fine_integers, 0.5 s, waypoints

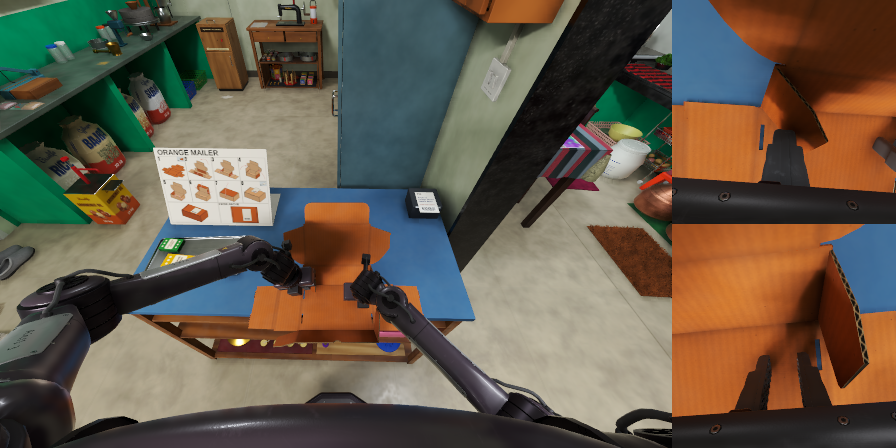R 464 -78 817, 32 -1 -95, -1 -100 0, 25. L 479 93 852, 22 -24 -94, 0 -97 25, 0. Base. Head 0 50. Camera 130 1 1577, 64 0 -77, 0 -100 0
46411,-7793,81728,30964,-133,5061,2499,47907,9302,85216,28733,448,3206,0,0,0,0,-15,8720

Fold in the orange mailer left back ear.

46351,-7846,81054,31007,-116,4955,2500,49472,5820,82380,30572,132,2120,4,0,28,-1,-11,8718
